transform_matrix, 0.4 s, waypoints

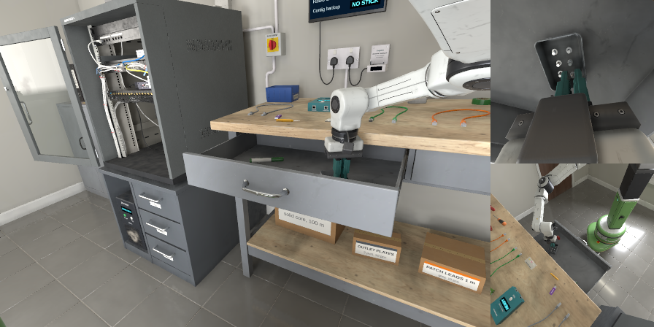R 621 481 38, 2 8 -100, 97 -24 0, 11. Camera 224 -163 386, 16 92 -37, 98 -20 -8
matrix: 0.241 0.970 0.019 0.621 0.967 -0.242 0.084 0.481 0.086 -0.002 -0.996 0.038; gripper: 0.011

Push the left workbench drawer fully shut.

matrix: 0.292 0.956 0.028 0.602 0.952 -0.293 0.090 0.466 0.094 0.001 -0.996 0.122
